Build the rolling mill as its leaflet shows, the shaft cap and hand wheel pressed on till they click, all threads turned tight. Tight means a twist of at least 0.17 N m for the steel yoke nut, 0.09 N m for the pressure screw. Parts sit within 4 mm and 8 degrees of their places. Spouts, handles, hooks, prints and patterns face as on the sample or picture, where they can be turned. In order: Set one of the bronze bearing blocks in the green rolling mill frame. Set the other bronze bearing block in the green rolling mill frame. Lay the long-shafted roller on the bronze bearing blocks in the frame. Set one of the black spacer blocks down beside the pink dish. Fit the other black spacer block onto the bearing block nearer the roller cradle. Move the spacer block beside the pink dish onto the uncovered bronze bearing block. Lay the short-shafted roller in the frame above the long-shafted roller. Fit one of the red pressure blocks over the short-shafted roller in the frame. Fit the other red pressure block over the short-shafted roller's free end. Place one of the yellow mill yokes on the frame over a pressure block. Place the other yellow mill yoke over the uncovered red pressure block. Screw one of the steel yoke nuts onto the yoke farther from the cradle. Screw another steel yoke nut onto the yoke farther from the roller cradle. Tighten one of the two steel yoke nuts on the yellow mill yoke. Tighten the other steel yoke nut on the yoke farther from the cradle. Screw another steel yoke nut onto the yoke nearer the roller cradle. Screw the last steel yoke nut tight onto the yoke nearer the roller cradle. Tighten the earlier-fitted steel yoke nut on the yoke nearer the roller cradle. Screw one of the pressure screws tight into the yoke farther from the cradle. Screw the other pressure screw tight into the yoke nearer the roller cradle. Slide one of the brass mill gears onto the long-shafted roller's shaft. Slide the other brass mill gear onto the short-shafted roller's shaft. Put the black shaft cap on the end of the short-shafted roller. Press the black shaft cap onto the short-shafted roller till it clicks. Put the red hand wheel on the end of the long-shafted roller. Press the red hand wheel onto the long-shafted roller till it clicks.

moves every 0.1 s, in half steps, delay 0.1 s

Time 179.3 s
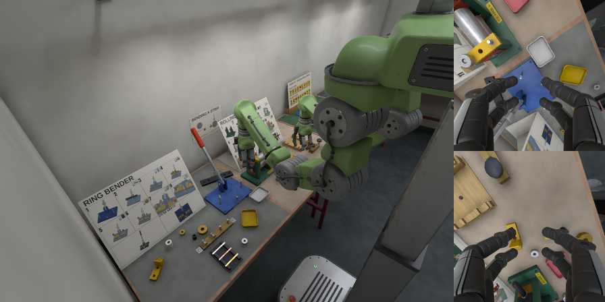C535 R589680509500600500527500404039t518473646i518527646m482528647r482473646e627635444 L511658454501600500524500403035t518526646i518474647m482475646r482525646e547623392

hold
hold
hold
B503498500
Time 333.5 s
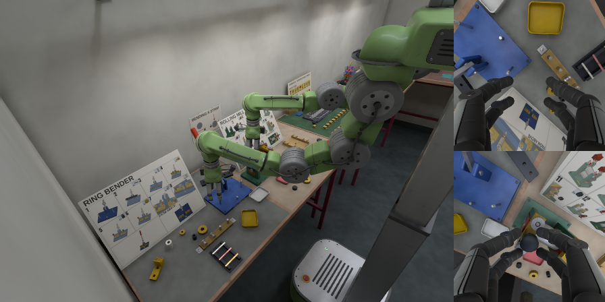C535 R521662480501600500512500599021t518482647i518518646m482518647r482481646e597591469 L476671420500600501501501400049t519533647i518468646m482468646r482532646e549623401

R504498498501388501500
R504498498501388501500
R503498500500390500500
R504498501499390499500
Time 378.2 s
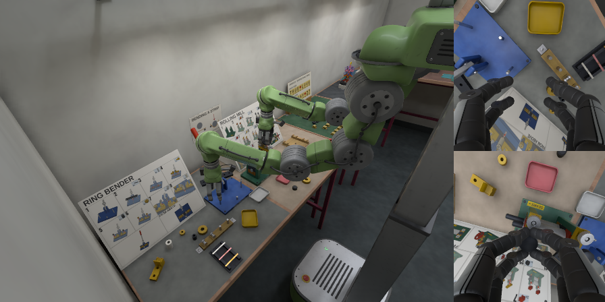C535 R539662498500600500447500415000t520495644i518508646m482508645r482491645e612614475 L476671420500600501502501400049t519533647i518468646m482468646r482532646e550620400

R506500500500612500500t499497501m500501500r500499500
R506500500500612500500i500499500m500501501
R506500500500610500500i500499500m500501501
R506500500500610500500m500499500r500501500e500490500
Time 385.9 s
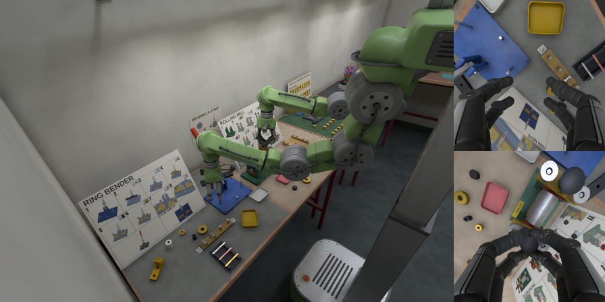C535 R539663498500600500405500531000t520494645i518508645m482507645r482493645e613606475 L476671420500600501501501400049t519533647i518468646m482468646r482532646e550620400

R504498498500552503500t499501500i500495499m500496499r500505498
Rt499500500i500497499m500497499r500503499
R503498500500504500500t499499500i500498499m500498499r500502499
Rm500499499r500501499
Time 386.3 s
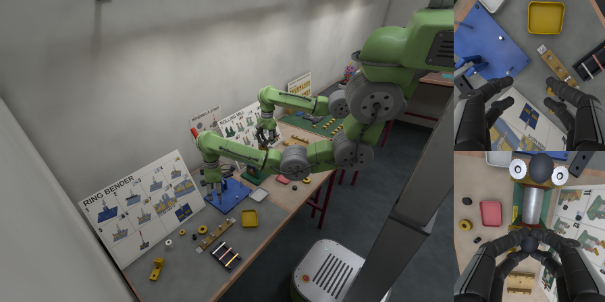C535 R539663498499600500419499559000t520493645i518509646m482508646r482492646e613605474 L476671420500600501501501400049t519533647i518468646m482468646r482532646e550620400

Rt499499501i500499500m500499500r500501500
R504498498500502500500t499499501i500500501m500500501r500501500
R504498498500518500500
R504500498500536500500t499499500r500501500
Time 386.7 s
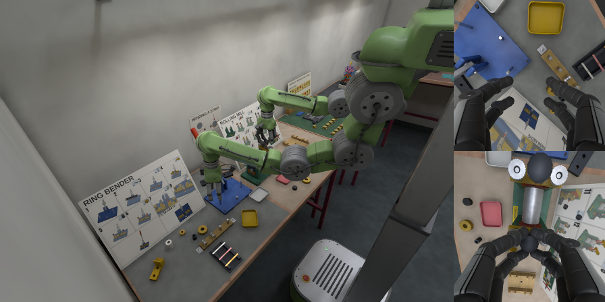C535 R539662498500600500421500561001t520492646i518509646m482508646r482491646e613604474 L476670420500600501501501400049t519533647i518468646m482468646r482532646e550620400

R503500500499546501500m500500499e499498501
R503500500499546501500i500499499r500500499
R503500500500528500500
R503500500500510500500
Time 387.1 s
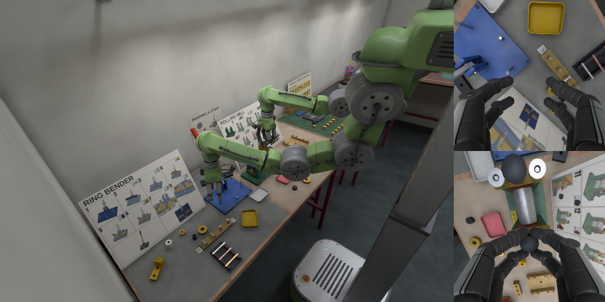C535 R539662498500600500443500582002t519491646i518509646m482509646r482491646e613603475 L476670420500600501502501400049t519533647i518468646m482468646r482532646e550620400

Rm500500501
Ri500498500m500499500r500502500
R504498498500504500500t499502499i500497499m500497499r500503499
R504498498500526500500m500498499
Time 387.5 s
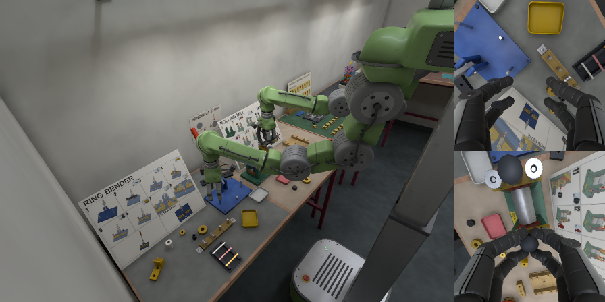C535 R539662498500600500445500583002t519491646i518509646m482509646r482491646e613603475 L476670420500600501501501400049t519533647i518468646m482468646r482532646e550620400

R503500500500550500500t499501500i500498499r500502500
R503498500500562500500t499500500m500499500r500501500
R503498500500560500500i500499500
R503498500500538500500
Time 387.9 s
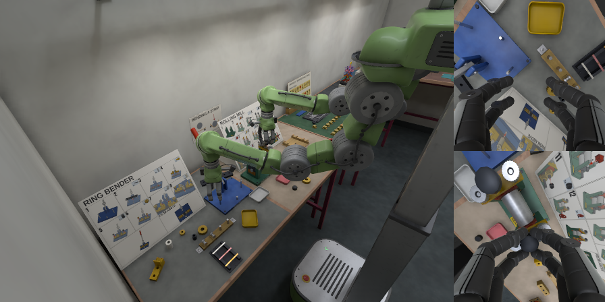C535 R539662498500600500477500597002t519491646i518509646m482509646r482492646e613601474 L476670420500600501501501400049t519533647i518468646m482468646r482532646e550620400

Rm500499500
Rr500499500
Ri500501500
R503500500500504500500
R503500500500526500500
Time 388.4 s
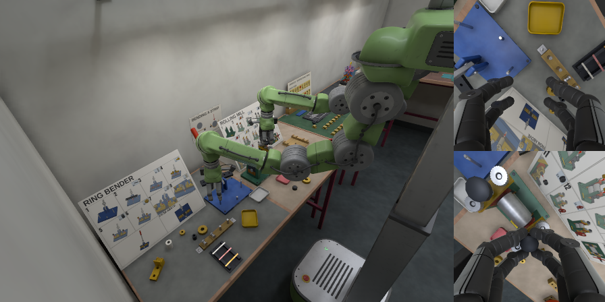C535 R539662498500600500488500599002t519490646i518509646m482510646r482491646e613600475 L476670420500600501501501400049t519533647i518468646m482468646r482532646e550620400

R503500500500550500500e500498500
R503500500500562500500
R503498500500560500500t500502500i500499500m500497499r500502500
R503498500501538501500t500504499i500497499m500495498r500505499
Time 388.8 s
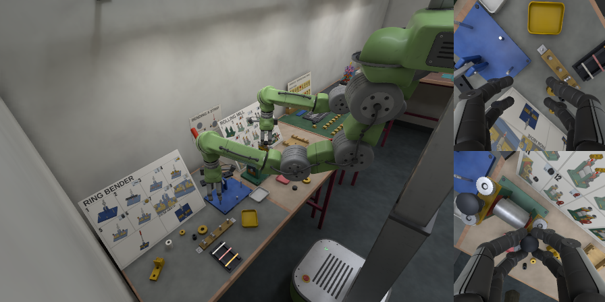C535 R539663498500600500518500598005t518490646i518510647m482511647r482490646e613600475 L476670420500600501502501400049t519533647i518468646m482468646r482532646e550621400

Rt500503499i500496499r500503499
R503498500500502500500i500498499m500496498
Rt500501499m500497499r500501499
hold
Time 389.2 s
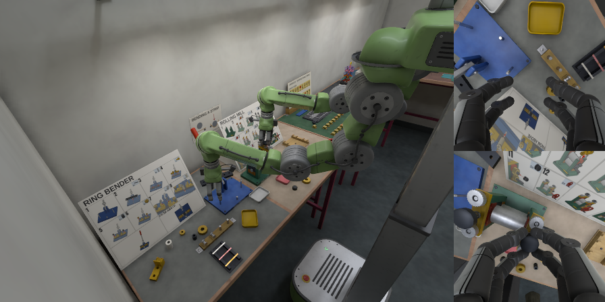C535 R539663498500600500534500594003t519490647i518510646m482510647r482491646e613599474 L476670420500600501502501400049t519533647i518468646m482468646r482532646e550621400

R503498500500506500500i500499500m500498500
R503498500499528501500r500501500e499508501 Le497498500
R503498500499548501500i500498500m500497499
R504498501500538500500
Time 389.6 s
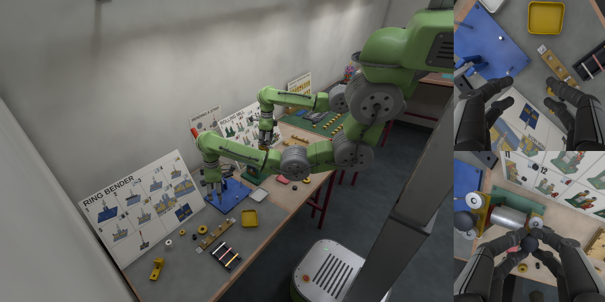C535 R539663498500600500542500591003t519490646i518509646m482511647r482491646e613599474 L476670420500600501501501400049t519533647i518468646m482468646r482532646e550620400

R504498498500516500500t500503500i500499499r500503499
hold
hold
R504498501500522500500r500502500e497504500 Le497498500
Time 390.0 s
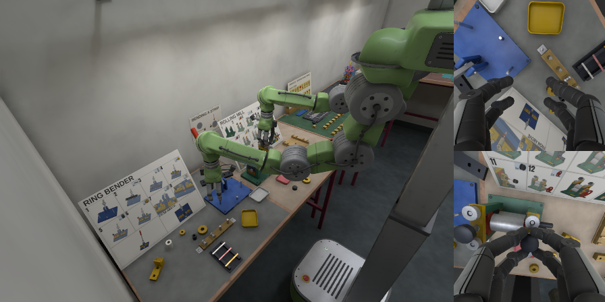C535 R539663498500600500557500582003t519491647i518510647m482511647r482491646e613599474 L476671420500600501501501400049t519533647i518468646m482468646r482532646e550620400

R504498501500542500500t499501499
R503498500500550500500t499500499i500499500m500498499r500500499
R503498500500548500500r500499500
R503498500501532501500t500503499m500498499r500499500
